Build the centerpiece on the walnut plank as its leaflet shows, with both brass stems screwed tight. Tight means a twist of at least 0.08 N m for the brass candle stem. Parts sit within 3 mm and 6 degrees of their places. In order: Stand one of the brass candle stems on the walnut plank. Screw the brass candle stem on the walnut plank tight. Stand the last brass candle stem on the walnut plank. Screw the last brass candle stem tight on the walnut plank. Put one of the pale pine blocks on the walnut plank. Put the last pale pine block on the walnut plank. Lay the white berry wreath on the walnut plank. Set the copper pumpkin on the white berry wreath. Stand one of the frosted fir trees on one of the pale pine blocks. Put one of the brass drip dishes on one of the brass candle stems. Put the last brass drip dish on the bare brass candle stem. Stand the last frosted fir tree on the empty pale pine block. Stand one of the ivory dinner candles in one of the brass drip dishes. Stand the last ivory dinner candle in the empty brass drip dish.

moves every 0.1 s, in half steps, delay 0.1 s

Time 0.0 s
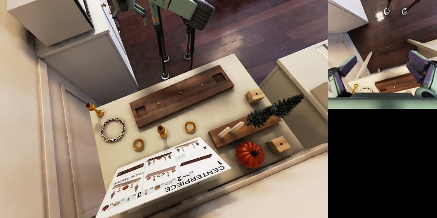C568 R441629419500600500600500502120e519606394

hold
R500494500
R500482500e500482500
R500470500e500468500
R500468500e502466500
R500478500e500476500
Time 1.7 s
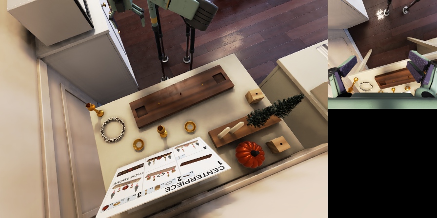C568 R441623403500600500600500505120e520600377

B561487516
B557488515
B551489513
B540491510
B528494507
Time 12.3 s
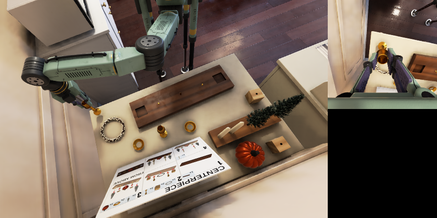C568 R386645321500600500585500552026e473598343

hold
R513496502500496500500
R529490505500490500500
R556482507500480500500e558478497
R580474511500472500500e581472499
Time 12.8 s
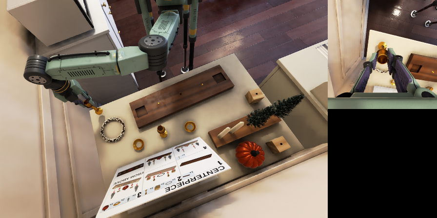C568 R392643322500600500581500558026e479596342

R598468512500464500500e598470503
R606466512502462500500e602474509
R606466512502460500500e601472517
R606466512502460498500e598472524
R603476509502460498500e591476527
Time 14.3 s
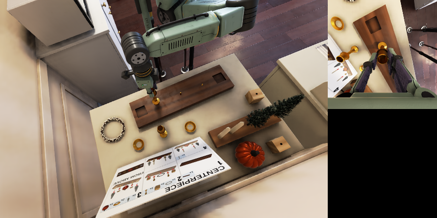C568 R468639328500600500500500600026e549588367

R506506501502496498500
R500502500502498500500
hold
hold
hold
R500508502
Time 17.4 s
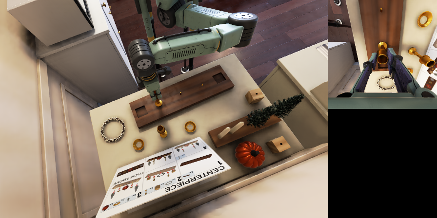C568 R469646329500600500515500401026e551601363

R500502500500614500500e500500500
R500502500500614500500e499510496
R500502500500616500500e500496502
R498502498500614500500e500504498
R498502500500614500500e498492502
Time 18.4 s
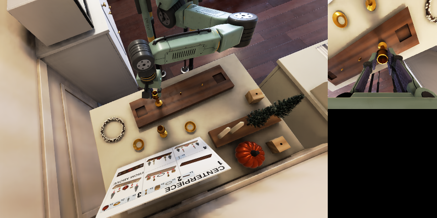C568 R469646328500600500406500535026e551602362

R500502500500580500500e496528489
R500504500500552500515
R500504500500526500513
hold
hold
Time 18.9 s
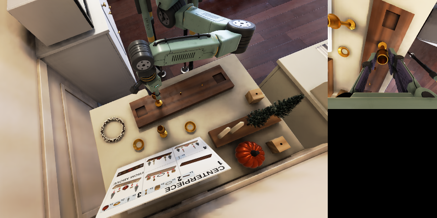C568 R469646328500600500437500577037e550607361

R500498500500496500500
R500498500500486500500
R500500500500470500500
R500500500500442500500e502478508
R500500500500416500500e503464514
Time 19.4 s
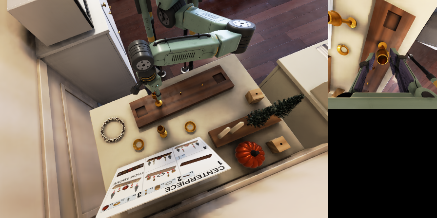C568 R469646328500600500426500567039e550605361

R500498500500400500500
R500500500500398500500e501460516
R500500500500396500500
R500498502500394500500e499458518
R500500500500392500500
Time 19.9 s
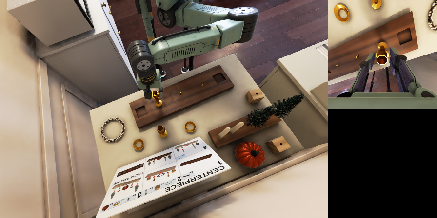C568 R469646328500600500402500481039e550595366

R500500500500394500500e501490506
R500500500498392500500
R500500500500392500500e502504500
R500498500500394500500
R500500500500396502500e502508498
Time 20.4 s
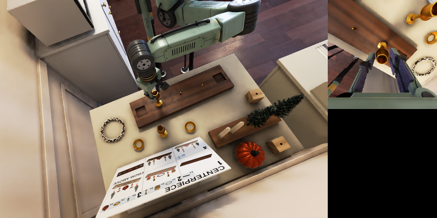C568 R469646329500600500461500408039e550592367

R500500500500396500500
R500500500500396500500e501510496
R500500500500392500500
R500500500500394500500e502502500
R500500500500394500500e500498500
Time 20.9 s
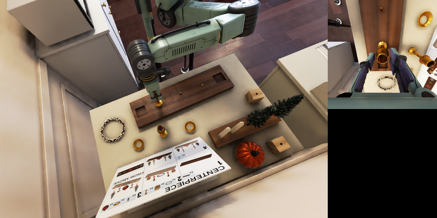C568 R469646328500600500553500415039e550592367

R500500500500394500500e502506498
R500500500500394500500e500500500
R500500500500394500500e500504498
R500500500500394500500e500500500
R500500500500396500500e501494504
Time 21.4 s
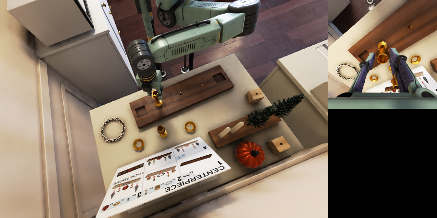C568 R469646329500600500600500496039e550593366

R500498500500394500500e500500500
R500500500500394500500e502502500
R500500500500398500500e502506498
R500500500500406500500
R500500500500428500500
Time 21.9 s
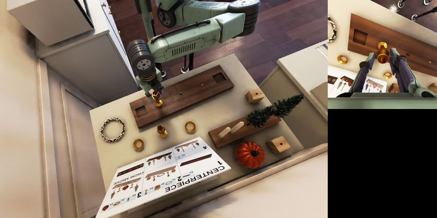C568 R469646329500600500562500579039e550592367

R500500500500454500500
R500500500500478500500
hold
hold
hold
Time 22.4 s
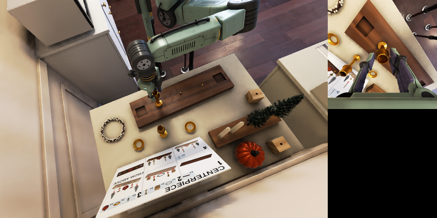C568 R469646328500600500536500593039e550590367

R500500500500500500477
hold
hold
hold
hold
hold
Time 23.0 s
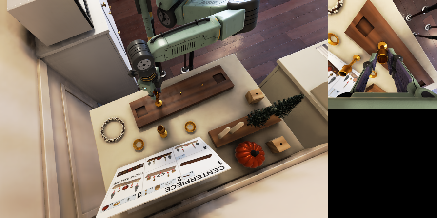C568 R469646328500600500536500593026e550590367

hold
hold
R500500500500508500500
R500500500500522500500
R500500500500546500500
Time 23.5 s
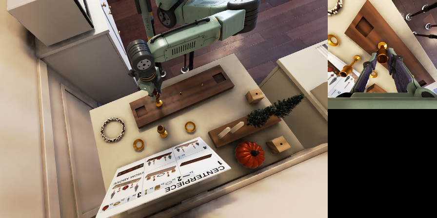C568 R469646329500600500543500590026e550591367

R500500500500576500500
R500500500500596502500e503538485
R500500500500604502500
R500500500500608500500
R500500500500610500500e500522492
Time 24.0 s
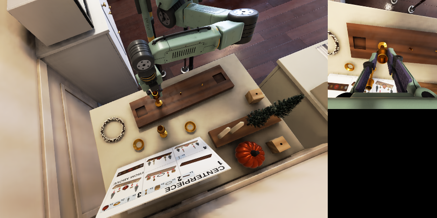C568 R469646329500600500596500529026e550601363

R500500500500610500500e500500500
R500500500500610500500e502504500
R500500500500610500500e500496502
R500500500500608500500e500500500
R500500500500610500500e503496504
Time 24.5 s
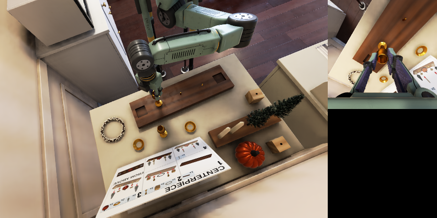C568 R469646329500600500576500435026e550602363

R500500500500612500500e500500500
R500500500500610500500e502504500
R500500498500610500500e500500500
R500500498500610500500e500506498
R500500500500610500500e500496502
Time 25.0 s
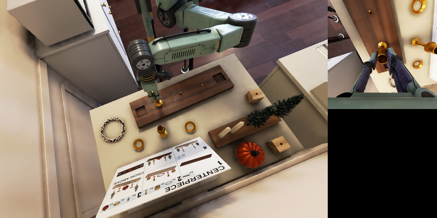C568 R469646329500600500485500401026e551602363

R500500500500608500500e500504498
R500500500500610500500e500494502
R500500498500608500500e500500500
R500500498500610500500e500500500
R500500498500610500500e500496502
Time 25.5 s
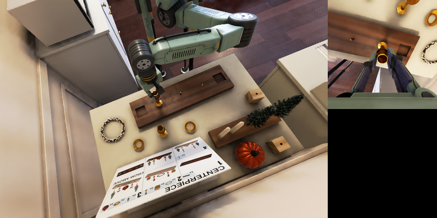C568 R469646329500600500409500458026e551602363

R500500500500610500500e500504498
R500500500500610500500e498496500
R500500500500612500500e497506496
R500500500500610500500e496522491
R500500498500604500500e495532487
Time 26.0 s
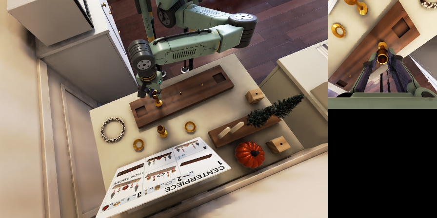C568 R469646329500600500416500554026e551604362

R500500500500586500500
R500500500500562500500
R500500500500536500514
R500500500500516500513
hold
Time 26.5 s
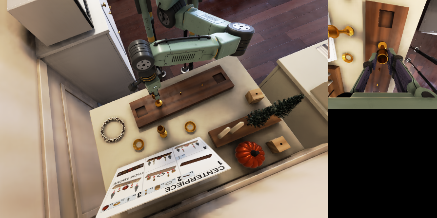C568 R469646328500600500452500588031e550609360

hold
hold
hold
R500500500500490500500e503492504
R500500500500476500500e503486506
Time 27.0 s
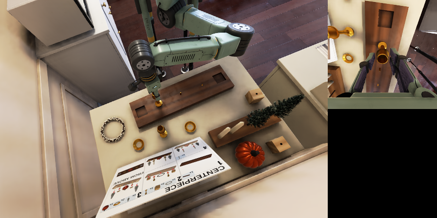C568 R469646328500600500450500587039e550609360

R500500500500452500500
R500500500500422500500e502472510
R500500500500400500500
R500500500500392500500e503460516
R500500500500390500500
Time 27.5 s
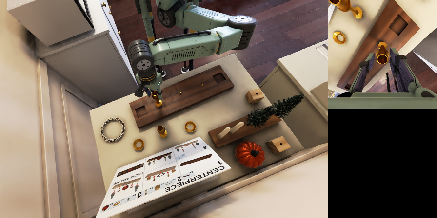C568 R469646329500600500405500533039e551602363

R500500500500386500500e499456518
R500498500500388500500
R500498500500386500500
R500500500500386500500e502484508
R500500500498390500500e502498502
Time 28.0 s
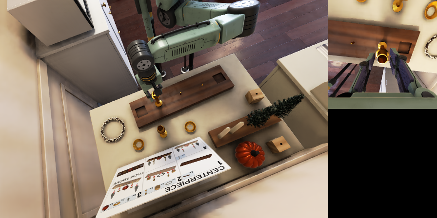C568 R469646328500600500424500435039e550593366

R500500500500388500500e502504500
R500500500500386500500
R500500500500386500500e500498502
R500500500500386500500
R500502500500390502500e502506498
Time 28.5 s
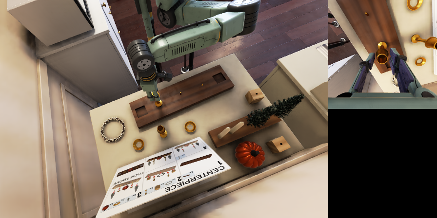C568 R469646329500600500516500401039e550592367

R500500500500388500500e503510495
R500500500500388500500e501510496
R500500500500388500500
R500500500500388500500e500498502
R500500500500388500500e502506498
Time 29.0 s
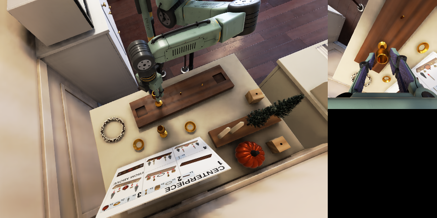C568 R469646329500600500593500462039e550592367

R500500500500386500500e501510496
R500500500500386500500
R500500500500388500500e500498500
R500500500500392500500
R500500500500408500500e501512496
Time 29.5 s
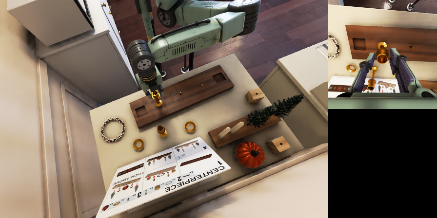C568 R469646328500600500580500559039e550592367

R500500500500436500500
R500500500500462500500
hold
R500500500500496500500
hold
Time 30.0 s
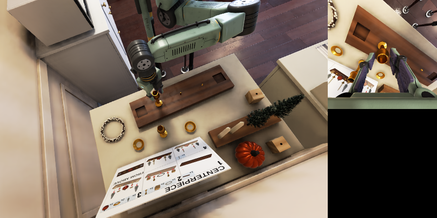C568 R469646329500600500558500582039e550592367

hold
R500500500500502500477
hold
hold
hold
hold
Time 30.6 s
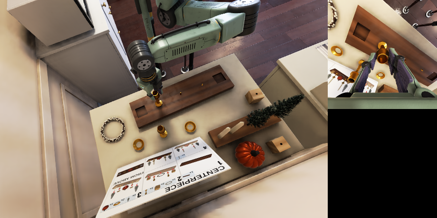C568 R469646328500600500558500581026e550592367

hold
hold
hold
R500500500500508500500
R500500500500524500500
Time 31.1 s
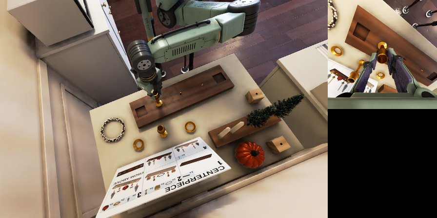C568 R469646328500600500558500581026e550593367

R500500500500548500500
R500500500500578500500
R500500500500598500500
R500500500500610502500e501544484
R500500500500610502500e501514496
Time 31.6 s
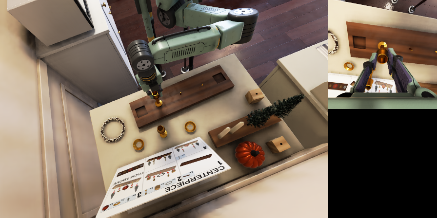C568 R469646328500600500595500532026e551602363

R500500500500614500500e500504498
R500500500500612500500e500500500
R500500500500614500500e500496502
R500500500500612500500e500504498
R500500500500614500500e500500500
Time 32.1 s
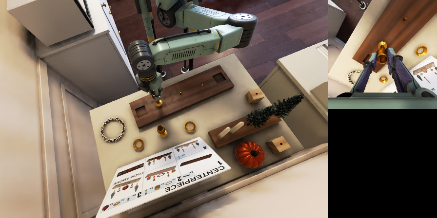C568 R469646328500600500576500435026e551602363

R500500500500614500500e500504498
R500500500500612500500e503496504
R502500500500614500500e502500502
R502500500500612500500e501492504
R500500500500612500500e502498502
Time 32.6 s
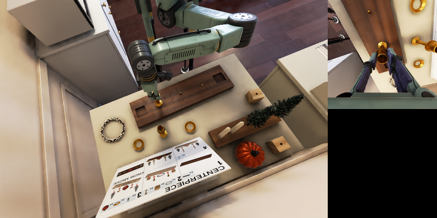C568 R469646329500600500483500401026e551602363

R500500500500612500500e500500500
R500500500500612500500e500500500
R502500500500612500500e500506498
R500500498500614500500e500494502
R500500498500612500500e500504498
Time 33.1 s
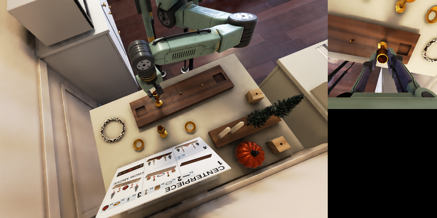C568 R469646329500600500407500464026e551602363

R500500498500610500500e502498502
R500500498500612500500e500504498
R500500498498612500500e499516494
R500500498498608500500
R500500498500590500500e500530490
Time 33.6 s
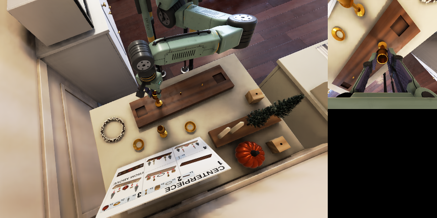C568 R469646329500600500420500560026e550605361

R500500498500564500500
R500500500500538500515
R500500500500516502513
hold
hold
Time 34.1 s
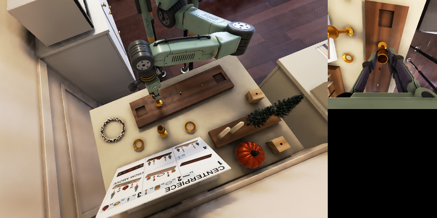C568 R469646329500600500452500588036e550609360

hold
hold
R500500500500492498500
R500500500500476498500
R498500500500450500500e502476508
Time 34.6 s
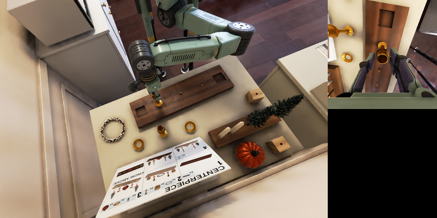C568 R469646329500600500445500584039e550608360

R500500500500422502500
R500500500500402500500e505468513
R500500500500390500500e503460516
R500500500500386500500
R500500500500386500500e501458518
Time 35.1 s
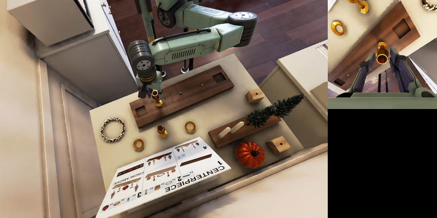C568 R469646329500600500401500512039e551599364

R500500500500388500500
R500498500500388500500
R500498500500388500500e502486508
R502500498500388500500e500498502
R500502500500390500500e502504500
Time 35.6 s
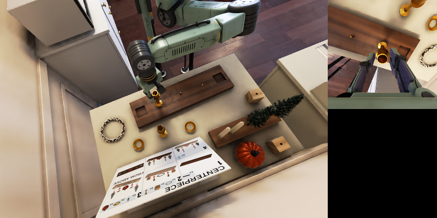C568 R469646328500600500439500421039e550593367

R500500500500390500500e502502500
R500500500500388500500e500500500
R500500500500386500500e500500500
R500500500500386500500e500502500
R500500500500386500500e500500500
